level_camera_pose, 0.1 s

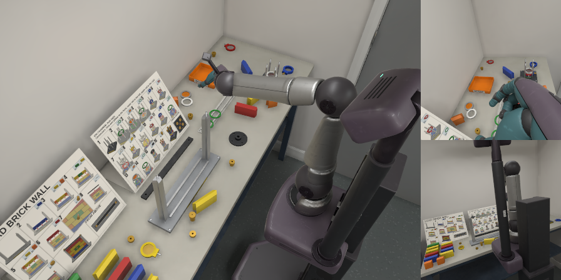R -12 893 1058, -60 71 37, 53 1 85, 33, tips 15 14 125, 15 80 125, 6 44 74, -10 40 66, -21 39 59. Base. Camera 1258, 0 76 65, 100 0 0
R497723514440571537553501585033t500500500i500500500m500500500r500500500l500500500 B500500500

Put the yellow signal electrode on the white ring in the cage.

R494723509440571537553501585033t500499500
